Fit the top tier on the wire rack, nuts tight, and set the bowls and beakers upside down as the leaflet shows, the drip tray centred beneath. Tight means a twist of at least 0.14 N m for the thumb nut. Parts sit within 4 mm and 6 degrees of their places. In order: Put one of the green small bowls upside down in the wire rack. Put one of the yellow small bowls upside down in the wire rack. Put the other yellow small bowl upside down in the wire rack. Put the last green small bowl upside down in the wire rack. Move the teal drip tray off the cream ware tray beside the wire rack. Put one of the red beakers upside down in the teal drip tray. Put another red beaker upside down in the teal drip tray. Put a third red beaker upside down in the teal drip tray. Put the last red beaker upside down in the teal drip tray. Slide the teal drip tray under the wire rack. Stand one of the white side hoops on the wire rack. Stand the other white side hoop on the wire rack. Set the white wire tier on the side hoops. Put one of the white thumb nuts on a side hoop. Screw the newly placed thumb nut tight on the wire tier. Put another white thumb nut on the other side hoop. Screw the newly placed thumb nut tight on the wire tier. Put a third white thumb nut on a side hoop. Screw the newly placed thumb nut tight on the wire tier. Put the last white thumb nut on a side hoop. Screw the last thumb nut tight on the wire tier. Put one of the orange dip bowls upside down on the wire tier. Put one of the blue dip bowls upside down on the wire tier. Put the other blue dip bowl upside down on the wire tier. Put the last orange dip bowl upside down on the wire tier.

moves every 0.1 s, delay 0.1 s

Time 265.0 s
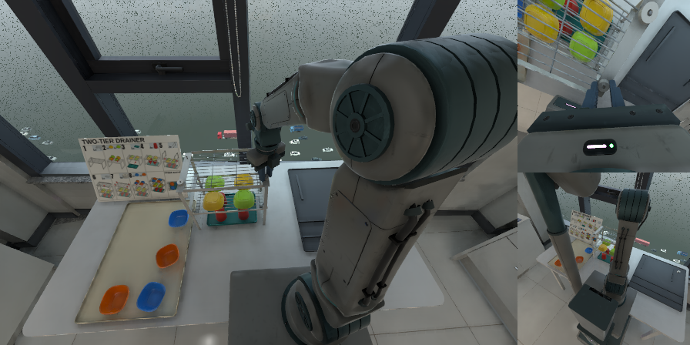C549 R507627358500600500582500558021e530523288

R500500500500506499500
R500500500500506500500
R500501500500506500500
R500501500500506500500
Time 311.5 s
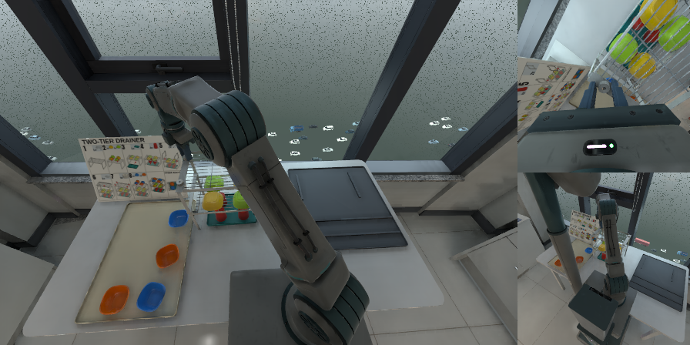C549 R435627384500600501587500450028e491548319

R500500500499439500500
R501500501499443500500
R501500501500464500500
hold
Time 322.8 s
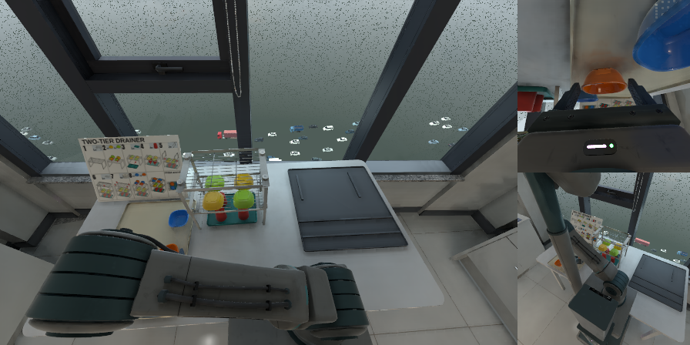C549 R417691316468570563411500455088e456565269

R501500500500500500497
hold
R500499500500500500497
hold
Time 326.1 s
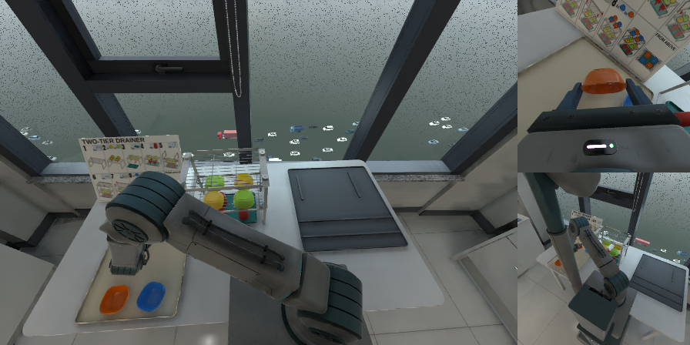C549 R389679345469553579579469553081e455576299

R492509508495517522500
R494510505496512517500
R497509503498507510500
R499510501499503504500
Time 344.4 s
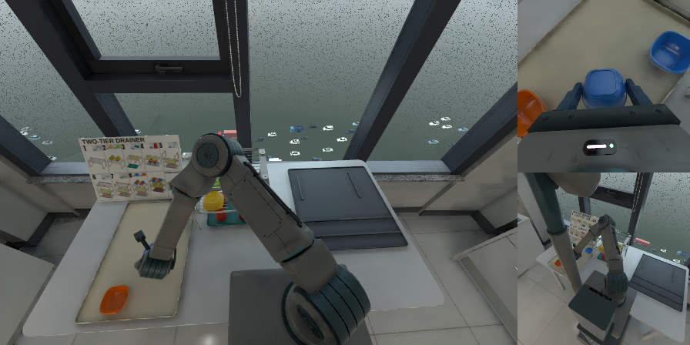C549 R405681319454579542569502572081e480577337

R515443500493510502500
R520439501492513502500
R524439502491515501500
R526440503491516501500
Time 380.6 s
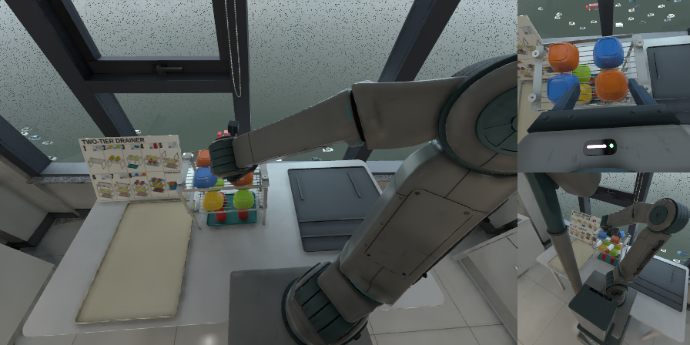C549 R478611358496578562600500506091e557527295

R462468499
R469473500
R479480501
R487487501e488497493
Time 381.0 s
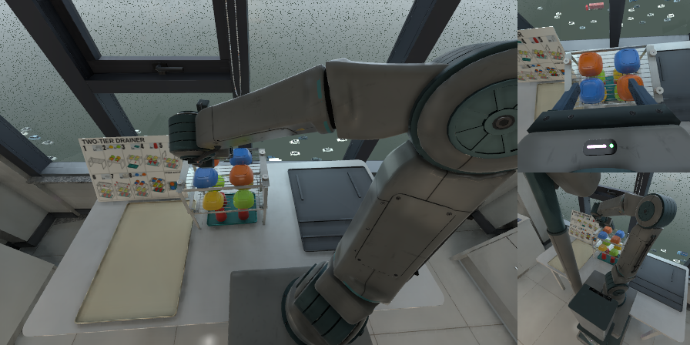C549 R466600358496578562600500506091e547524293

R493493501
hold
hold
hold
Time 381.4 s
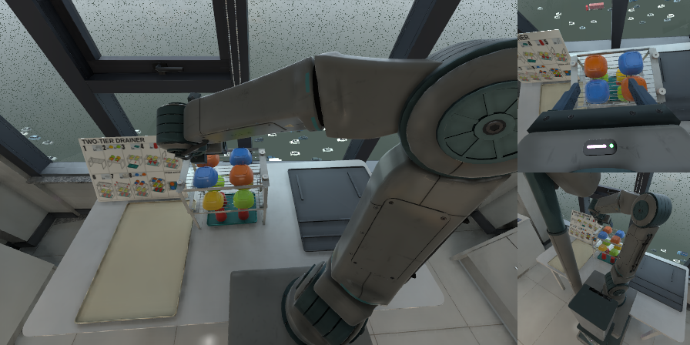C549 R465599358496578562600500506091e545524291

hold
hold
hold
hold
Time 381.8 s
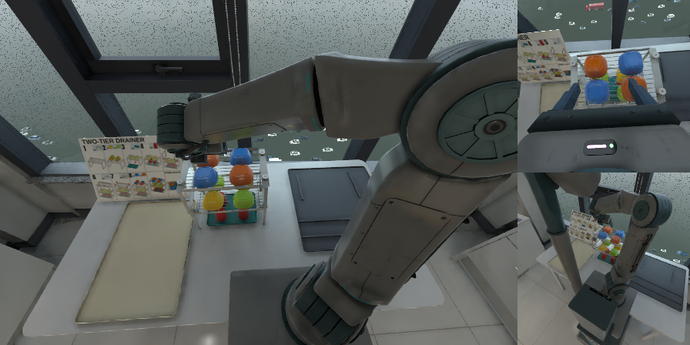C549 R465599358496578562600500506091e545524292

hold
hold
hold
hold
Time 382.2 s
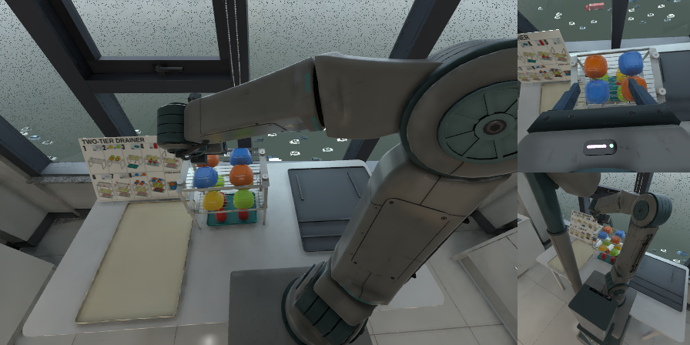C549 R465599358496578562600500506091e545524292

done
